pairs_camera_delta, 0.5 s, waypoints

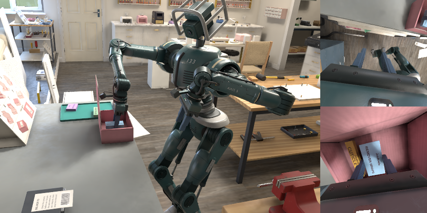R -226 87 1395, -21 92 33, -25 -38 89, 49. L 80 65 1065, -33 81 49, -18 -56 81, 44. Base. Camera 688, 5 -92 -39

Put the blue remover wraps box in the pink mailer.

R: position x=-1 y=+21 z=+8 rotation rx=-0.2 ry=-0.1 rz=+0.1 grip=+13 | L: position x=+0 y=+0 z=+0 | base forward=+0 left=+0 turn_left=+0.0
